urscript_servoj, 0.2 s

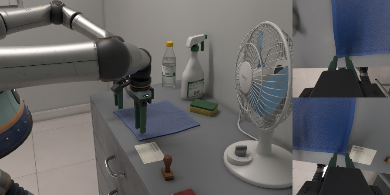R joints 93 15 -108 76 -83 74 -125, 492 -63 42, -1 0 -100, 7 -100 0, 25. L joints 96 27 -113 87 97 -70 61, 482 134 43, 0 1 -100, 6 -100 -1, 25. Torso joints 337. Camera 193 -833 513, 35 84 -40, 92 -39 -1
servoj([1.6148, 0.2640, -1.8917, 1.3322, -1.4427, 1.2837, -2.1741]) # right
rq_move(177) # right
servoj([1.6813, 0.4690, -1.9759, 1.5138, 1.6923, -1.2287, 1.0670]) # left
rq_move(176) # left
set_torso([0.337])

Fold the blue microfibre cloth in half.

servoj([1.6027, 0.2591, -1.8959, 1.3199, -1.4484, 1.2749, -2.1707]) # right
servoj([1.6709, 0.4667, -1.9787, 1.5091, 1.6851, -1.2204, 1.0668]) # left
